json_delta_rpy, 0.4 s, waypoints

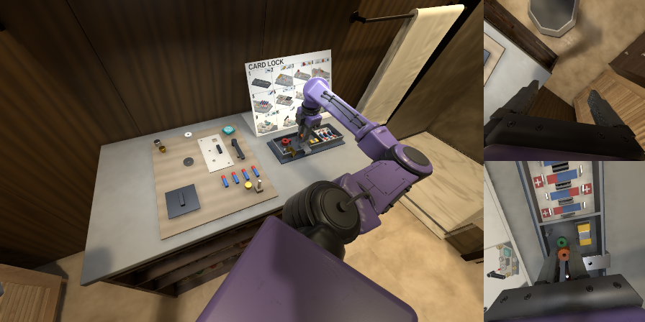R 238 -687 37, -4 -6 -100, -86 51 0, 22. L 408 190 228, 0 0 -100, 0 100 0, 94. Base. Head -53 49. Camera 97 -62 549, 39 -52 -76, -80 -60 0

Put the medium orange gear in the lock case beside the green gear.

{"right": {"position": {"x": -0.6, "y": -0.8, "z": -8.8}, "rotation": {"roll": 0.0, "pitch": -0.1, "yaw": 0.0}, "grip": 0.00}, "left": {"position": {"x": 0.0, "y": 0.3, "z": -0.1}}}
